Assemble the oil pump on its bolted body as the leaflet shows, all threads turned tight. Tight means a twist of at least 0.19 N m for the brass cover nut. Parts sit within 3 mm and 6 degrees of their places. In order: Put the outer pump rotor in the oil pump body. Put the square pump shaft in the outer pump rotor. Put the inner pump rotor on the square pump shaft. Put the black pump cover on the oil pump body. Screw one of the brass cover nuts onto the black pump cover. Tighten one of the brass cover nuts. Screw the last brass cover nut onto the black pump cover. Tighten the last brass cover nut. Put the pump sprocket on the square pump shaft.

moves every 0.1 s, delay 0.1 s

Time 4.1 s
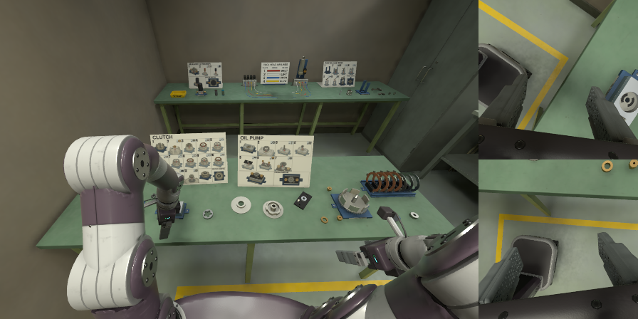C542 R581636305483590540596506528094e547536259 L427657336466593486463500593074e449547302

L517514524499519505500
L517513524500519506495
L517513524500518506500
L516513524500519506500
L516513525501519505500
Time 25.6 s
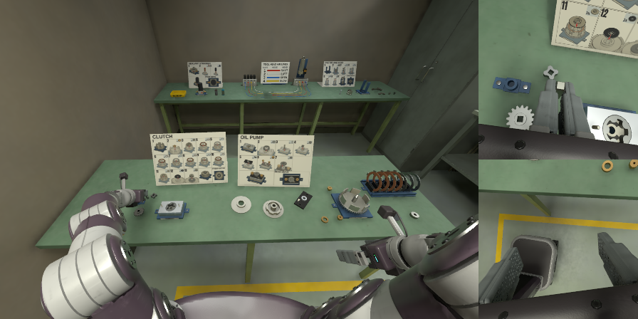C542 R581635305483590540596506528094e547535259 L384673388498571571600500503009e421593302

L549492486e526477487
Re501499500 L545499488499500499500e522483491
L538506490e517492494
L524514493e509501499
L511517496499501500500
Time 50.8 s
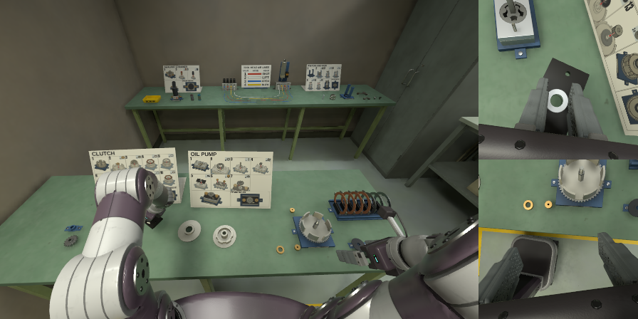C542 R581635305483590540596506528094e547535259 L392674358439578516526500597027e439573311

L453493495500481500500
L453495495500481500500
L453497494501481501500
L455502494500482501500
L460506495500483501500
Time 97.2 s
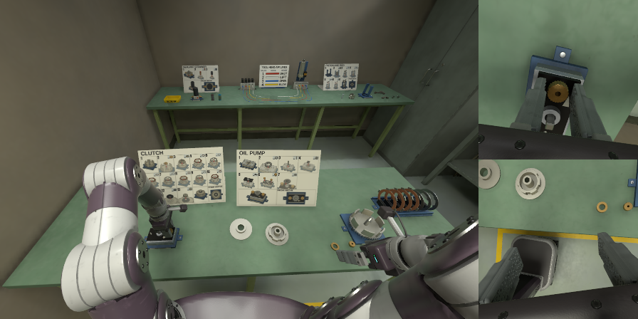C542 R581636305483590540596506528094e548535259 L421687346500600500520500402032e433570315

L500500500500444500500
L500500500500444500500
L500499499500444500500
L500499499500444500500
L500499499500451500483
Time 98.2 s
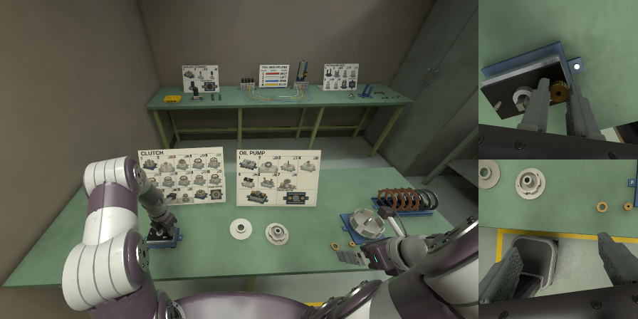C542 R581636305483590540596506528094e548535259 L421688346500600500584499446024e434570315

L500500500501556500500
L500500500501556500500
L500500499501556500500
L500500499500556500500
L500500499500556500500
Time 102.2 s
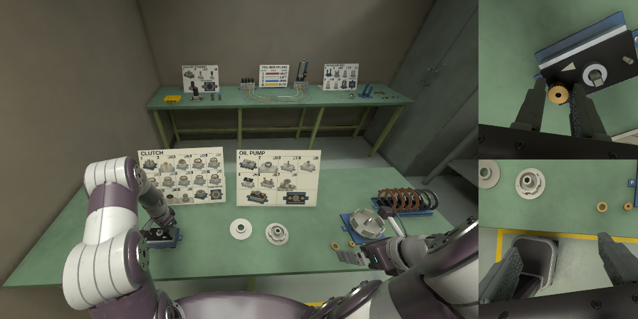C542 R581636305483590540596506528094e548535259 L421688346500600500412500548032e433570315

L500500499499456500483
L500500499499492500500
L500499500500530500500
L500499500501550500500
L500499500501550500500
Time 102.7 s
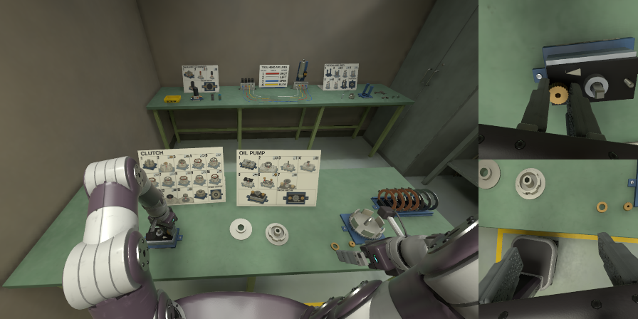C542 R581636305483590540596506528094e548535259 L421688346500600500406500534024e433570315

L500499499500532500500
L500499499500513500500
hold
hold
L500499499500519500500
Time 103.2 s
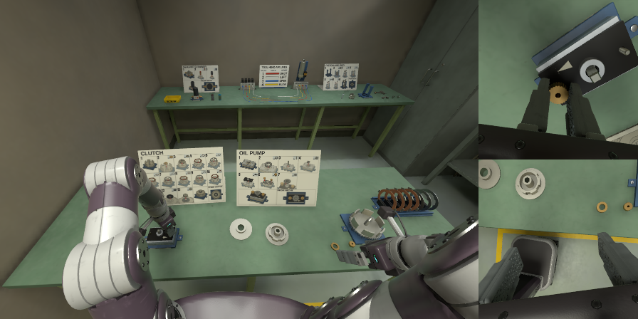C542 R581636305483590540596506528094e548535259 L421688346500600500425500567024e433570315

L500499499500537500500
L500499500501545499500
L501499499501541499500
L500500499500526500500
L500500499500511500500
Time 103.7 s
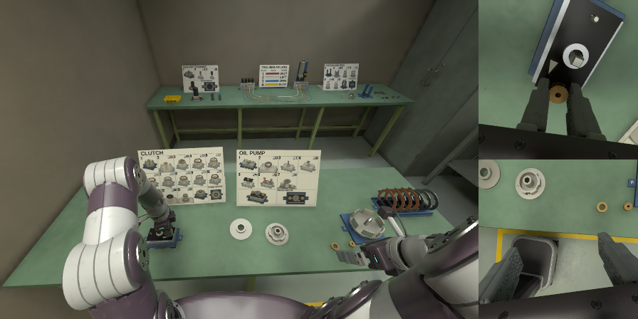C542 R581636305483590540596506528094e548535259 L421688346500600500477500597025e433570315

hold
hold
L500500499500500500510
L500500499500500500508
hold
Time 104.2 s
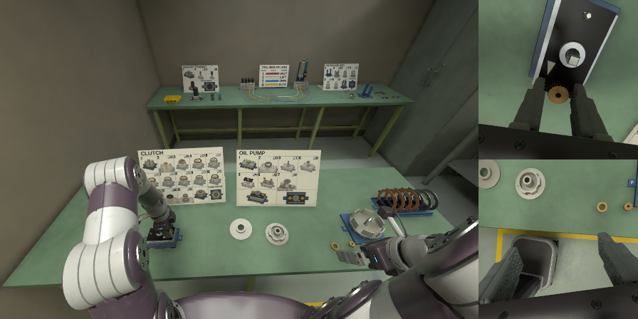C542 R581636305483590540596506528094e548535259 L421688346500600500481500598034e433570315

hold
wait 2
R505505504499502499496 L500490499
R512512509497505499487 L500482499500501501500
R520521515495509499500 L498480499499504505500
R527528521494512498490 L496483498499507509500
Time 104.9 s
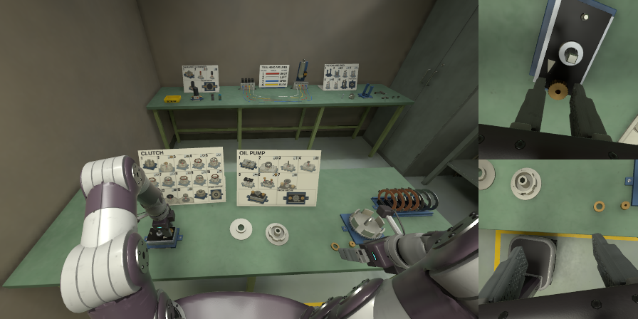C542 R583638307485591538597506525081e551535261 L421685346500600500482500598032e434567313

R530533526492514497500 L493486497499509512500
R532536528491515497490 L490488495498510513500
R533536528491516497500e535524540 L487490495499511513500e506497497
R533535527492516498490 L485492495500511513500
R532535527492516498500 L484493494500512514500
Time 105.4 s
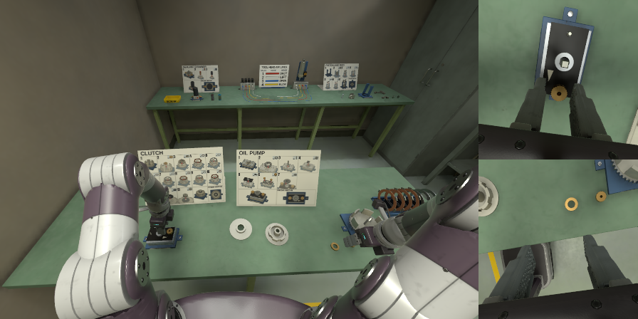C542 R598655320496597526600504500061e571542279 L417677345480598500499500600032e439562310

R531536527492516499497 L483492494501512515500
R531538527491516499500 L483493494502512516500
R529539525491515500500 L482494494503512516500
R526539522492515500500 L482494494504512515500
R521538518493514500500e512524518 L482493494504512515500e507513472
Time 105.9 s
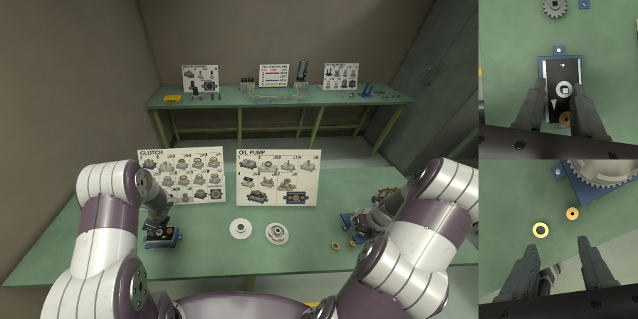C542 R615675334500600509596502472048e587560300 L408673342456589509521500598032e442562303

R512531511495510500500e509521515 L482493494505512515500e505512474
R505523504497506500500e509524514 L483493494505512515500e502508482
R501513501498503500500e504511507 L486495495505511512500e500506488
L488496497504509510500e500506491
L493497498503505506500e500502497
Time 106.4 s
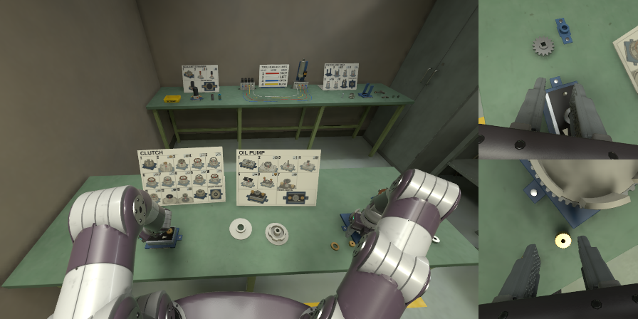C542 R621690340500600500591500458048e593576310 L400671339439575527541500591032e444567292

Le500500500
hold
hold
hold
hold
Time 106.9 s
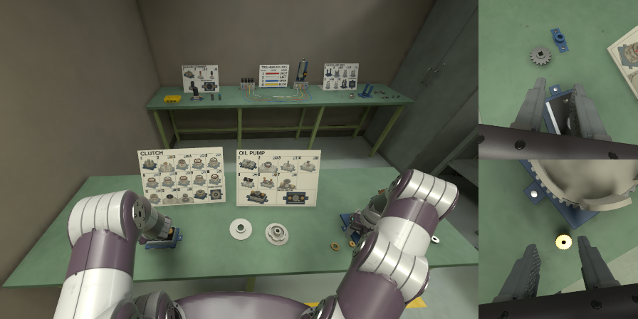C542 R621690340500600500591500458048e593576310 L399671339437571532545500589032e444568291

R499498498
R499497498 L498500498
hold
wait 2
R500504497500500500496
R500511494500500500489
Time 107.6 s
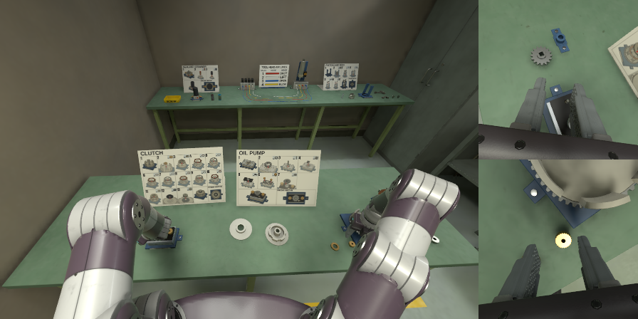C542 R621690340500600500591500458048e593575310 L398671339437571532545500589032e444568291

R501518493
R501522494
R501520495
R500514497
R499507499
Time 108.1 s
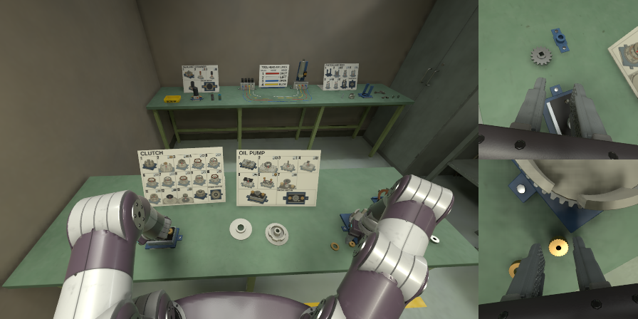C542 R621699337500600500591500457037e596582311 L398671339437571532545500589032e444568291

hold
hold
hold
R499499499500500500478
hold
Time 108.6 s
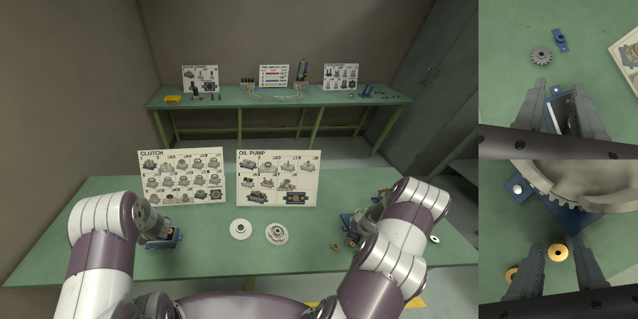C542 R621701337500600500591500457037e597583311 L398671339437571532545500589032e444568291

R499499500
hold
R499498499
R499493499
R500485498
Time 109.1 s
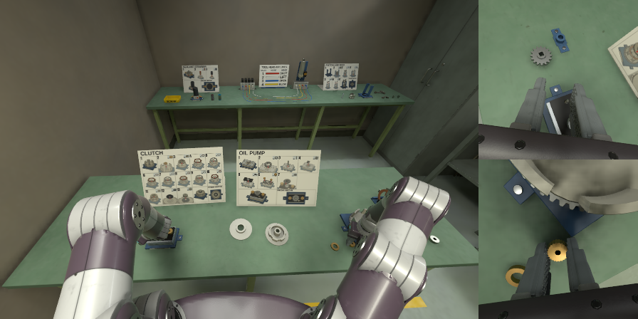C542 R621701337500600500591500457023e597584311 L398671339437571532545500589032e444568291

R500475496501502500500
R499468492500503500500
R498469484500504501500
R498474476500505501500
R499482478500504500500
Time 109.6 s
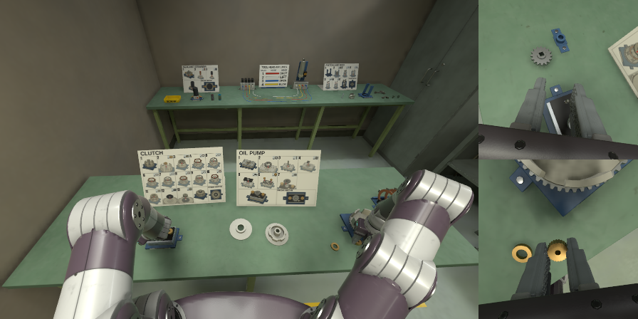C542 R621688332500600501588500453023e594573306 L398671339437571532545500589032e444568291

R499488484499503500500
R499494491
hold
hold
hold
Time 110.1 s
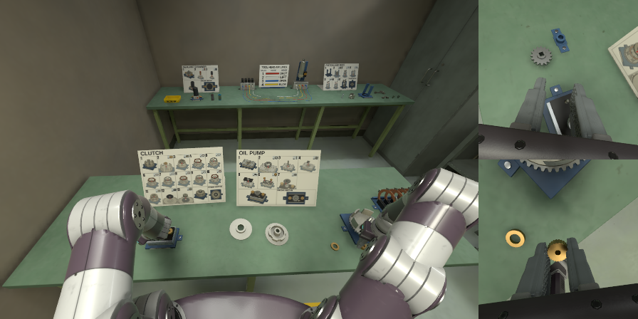C542 R621684327500600500587500450023e594567302 L398671339437571532545500589032e444568291

hold
B500505500
B499513500
B498522500
B497531500
B496539500
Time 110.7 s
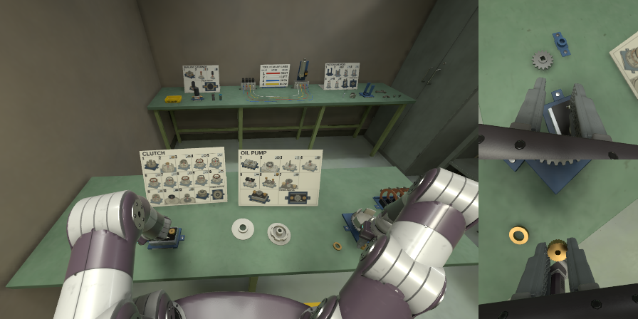C542 R620684327499600500587500450023e592567302 L397671339437570532545500589032e442569291

L498500499 B495547500
B495554500
B494560499
B494564499
B494568500
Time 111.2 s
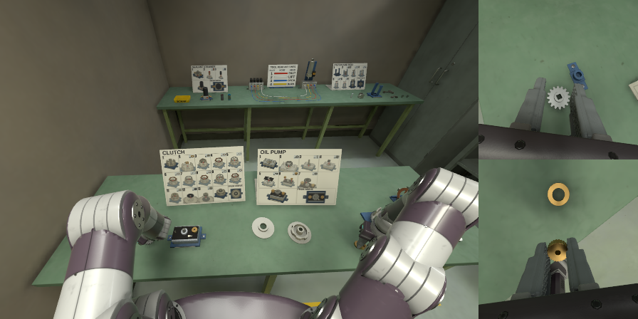C542 R620684327500600500587500450023e593567302 L398671339437571532545500589032e443569291

B493571500
B493571500
B493571500
B494570500
R500499499 B494567499
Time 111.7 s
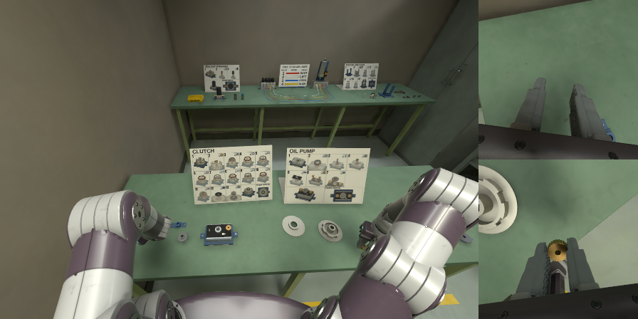C542 R621684327500600500587500450023e594567302 L399671339437571532545500589032e444568291

B494563499
B494558500
B495552500
B496545500
B497537500
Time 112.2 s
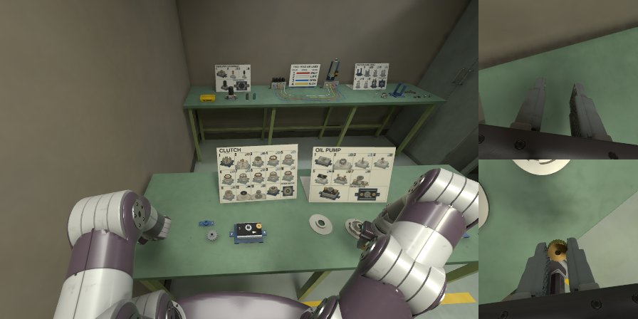C542 R622683327500600500587500450023e595567302 L399671339437571532545500589032e445568291

B497528500
B498519500
B499510500
hold
hold
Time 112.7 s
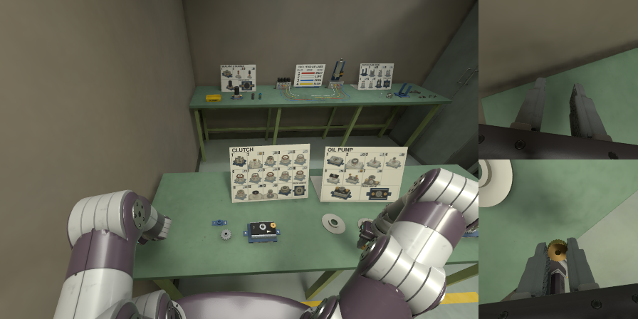C542 R622683327500600500587500450023e595567302 L399671339437571532545500589032e445568291

hold
hold
hold
R490497501500495500500
R482497503500490500500
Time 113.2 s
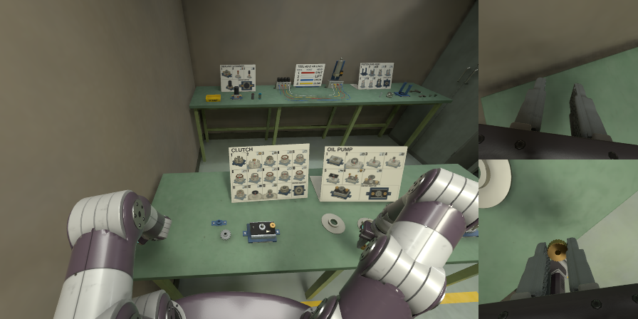C542 R621684327500600500587500450023e594567302 L398671339437571532545500589032e444568291

R474497504500486500500
R469496505500483500500
R466495505500482500500
R465495506500481500500
R464496506500480501500
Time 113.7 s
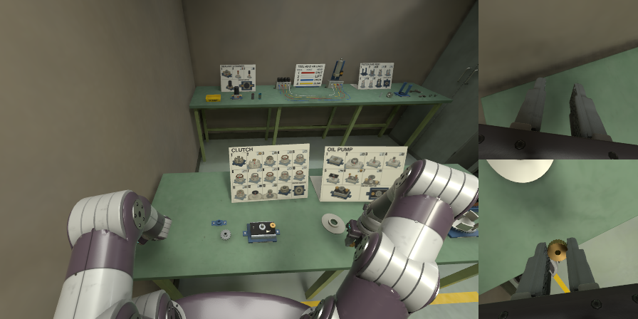C542 R608682330501600500597499474023e586564305 L399671339437571532545500589032e444568291

R465496506500480501500
R465496506500480501500
R464496506500480501500
R464495506500481500500
R464495506500481500500
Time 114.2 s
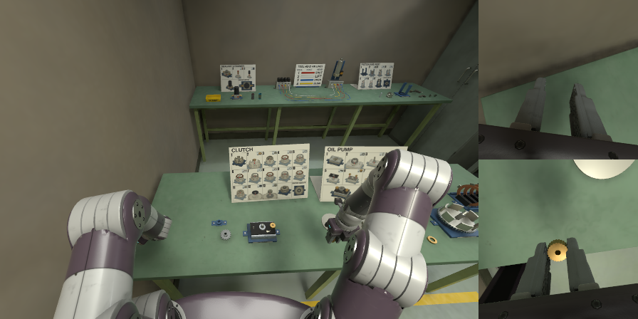C542 R590681333500600500599500510023e575560308 L399671339437571532545500589032e444568291

R465496506500480501500
R465496506500480501500
R465496506500480501500
R464496506500480501500
R464496506501481501500
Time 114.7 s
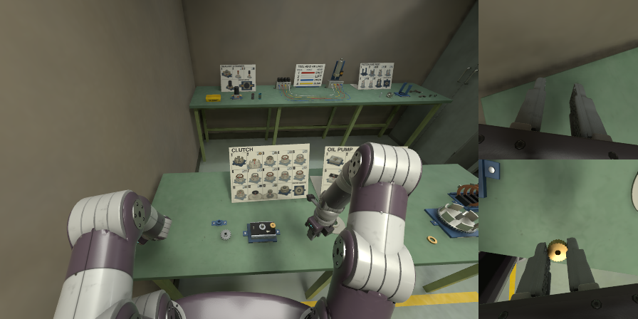C542 R572679337501600500589499545023e563557311 L399671339437571532545500589032e444568291

R465495507501481501500
R465495507500480501500
R464496507500480500500
R464496507500480500500
R465495506500480501500
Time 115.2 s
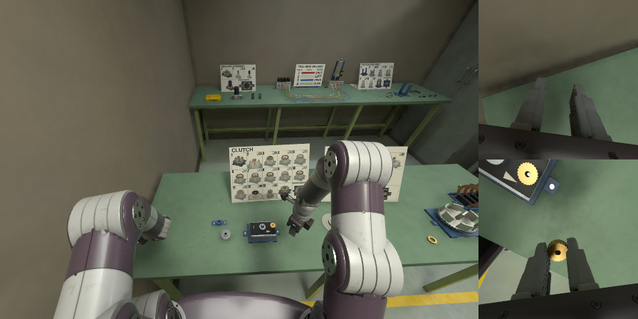C542 R553677341501600500567499574023e550556312 L399671339437571532545500589032e444568291

R465496506500480501500
R465496507500481501500
R465497507500481501500
R465497506500480501500
R465498506500480501500
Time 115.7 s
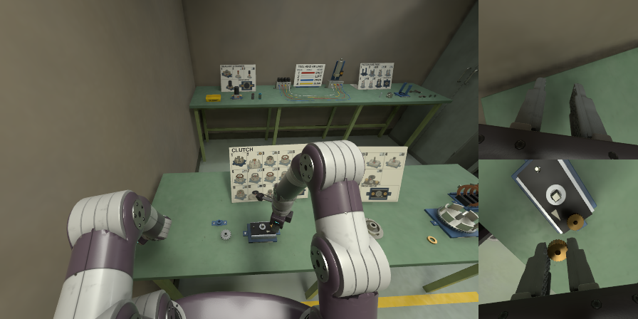C542 R535676344501600500537500593023e539557312 L399671339437571532545500589032e444568291

R465500506500480501500
R465504506500480501500
R468508506501481501500
R478513505500485500500
R488515503500489500500
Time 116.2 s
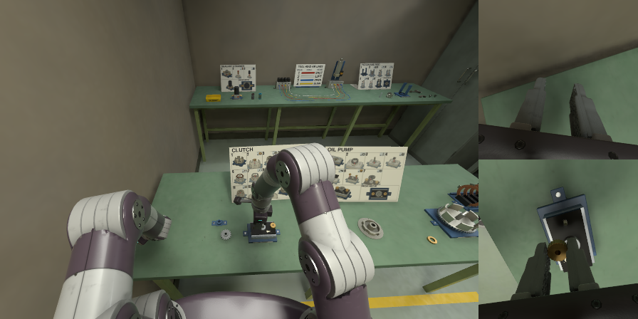C542 R517677348500600500502500600023e528560313 L399671339437571532545500589032e445568291

R496510500500494501500
R500503499501498501500
hold
hold
hold
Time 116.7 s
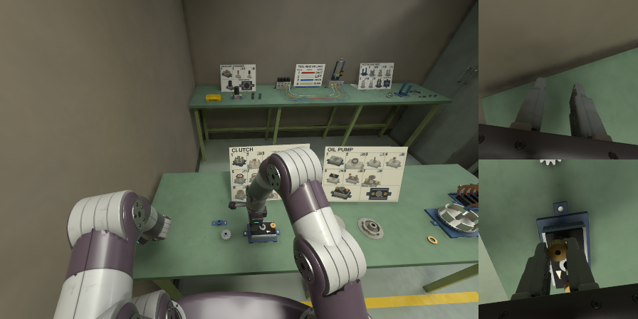C542 R514682349500600500491500600023e526564315 L399671339437571532545500589032e444568291

hold
R501499500
R502499500
hold
hold
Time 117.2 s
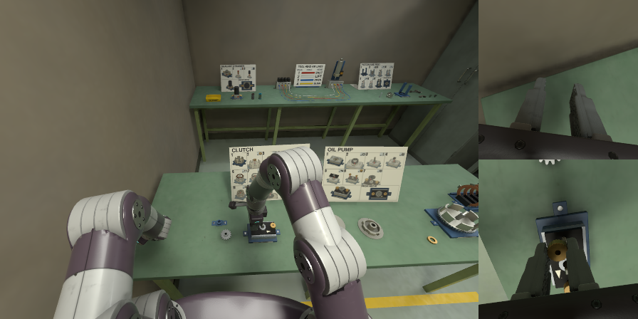C542 R514682349500600500491500600023e526564315 L399671339437571532545500589032e445568291

hold
R503501503499500500500
R505503506
R504506505
R502507503
R502505500500500499500
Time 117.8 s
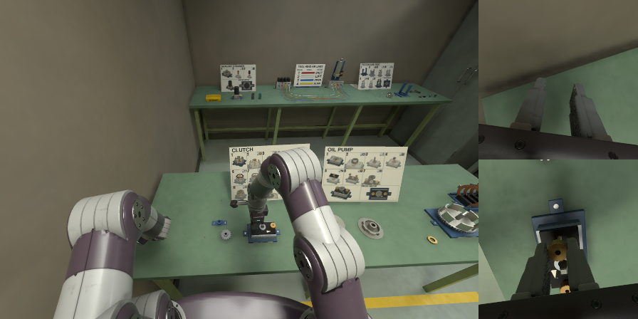C542 R515683351500600499491501600023e527566317 L399671339437571532545500589032e444568291

R501501499
hold
hold
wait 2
R500500500
R500501500
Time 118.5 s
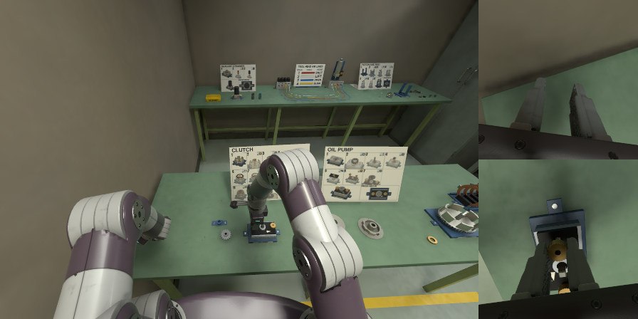C542 R515685351501600499491501600023e526567318 L399671339437571532545500589032e444568291

R500502499
R501503499
R501504499
R501504499
R501503499
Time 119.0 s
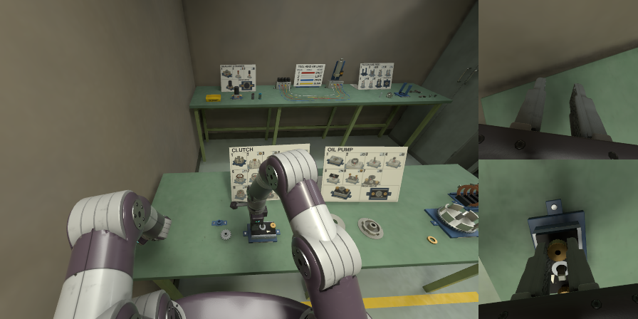C542 R515686351501600499491501600023e526568319 L399671339437571532545500589032e444568291

R501502499
R500502499
hold
hold
hold
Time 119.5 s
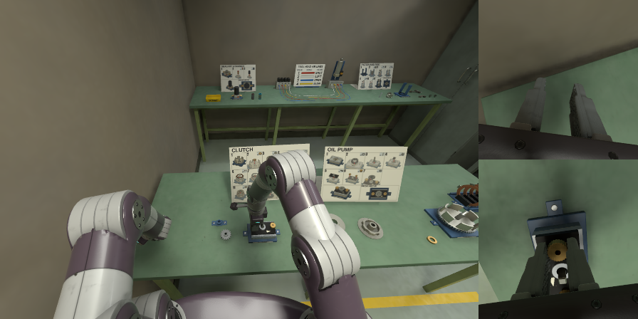C542 R515688351501600499491501600023e526569320 L399671339437571532545500589032e444568291

R500500499500520500500
R500500499500540500500
R500500499501549500500
R500500499501550500500
R500500499501550500500
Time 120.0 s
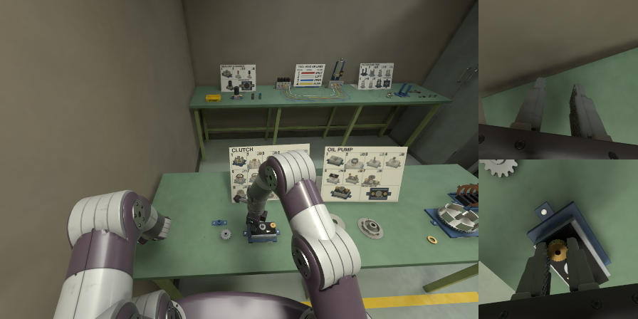C542 R515688351501600499545501590023e526569320 L399671339437571532545500589032e444568291

R500500499501546500500
R500500500501529500500
R501500500501511500500
hold
hold
